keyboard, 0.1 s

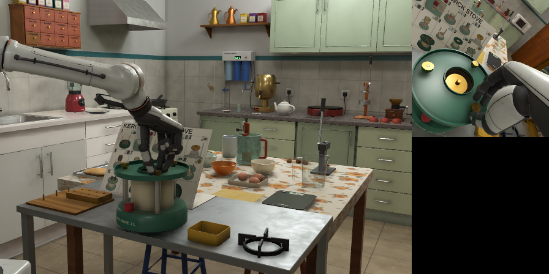R -139 282 1238, 3 100 3, 57 -4 82, 23, tips 21 45 176, 34 91 178, 9 90 178, -14 57 93, -30 55 84. Base. Camera 483, 0 15 99, 100 -1 0

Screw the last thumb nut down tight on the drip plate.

> f2 x3 thumb 0 4 -1 index -1 0 0 middle 0 -1 0 ring 0 0 -2 little 0 0 -2
